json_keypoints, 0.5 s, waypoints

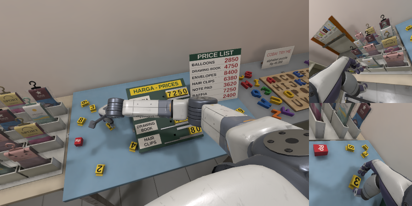R 609 -60 38, 0 0 -100, 97 25 0, 45, tips 15 17 125, 23 77 126, 7 77 125, -10 41 65, -21 39 60. L 470 390 264, 0 1 -100, -97 -25 0, 37, tips 15 -20 124, 24 -73 125, 6 -73 125, -10 -41 66, -21 -39 59. Base. Head -31 49. Camera 117 -40 696, 56 -33 -76, -51 -86 0
{"right": {"points": [608.5, -59.7, 157.6, 577.0, -67.6, 37.5, 640.0, -51.7, 37.6], "thumb": [15.1, 16.7, 124.6], "index": [23.2, 76.6, 125.6], "middle": [6.5, 76.6, 125.4], "ring": [-9.5, 40.5, 65.4], "little": [-21.4, 38.9, 59.5]}, "left": {"points": [469.5, 389.1, 384.2, 441.9, 382.6, 264.1, 497.3, 397.1, 264.2], "thumb": [14.7, -20.4, 124.2], "index": [23.7, -72.7, 125.0], "middle": [6.2, -72.8, 125.2], "ring": [-9.9, -40.5, 65.9], "little": [-21.1, -39.3, 59.1]}, "base": [0.0, 0.0, 0.000], "head": [-0.535, 0.862]}

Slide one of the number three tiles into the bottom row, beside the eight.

{"right": {"points": [608.6, -59.5, 142.5, 584.1, -65.7, 22.4, 633.2, -53.3, 22.5], "thumb": [15.2, 23.4, 124.3], "index": [23.7, 69.4, 125.4], "middle": [6.5, 69.5, 125.1], "ring": [-9.5, 40.6, 65.5], "little": [-20.8, 39.0, 59.0]}, "left": {"points": [469.6, 389.3, 384.1, 441.9, 382.7, 264.0, 497.5, 397.2, 264.2], "thumb": [14.9, -20.9, 124.2], "index": [23.7, -72.4, 125.0], "middle": [6.2, -72.5, 125.2], "ring": [-10.0, -40.4, 65.1], "little": [-21.2, -39.4, 58.4]}, "base": [0.0, -0.1, 0.000], "head": [-0.533, 0.862]}
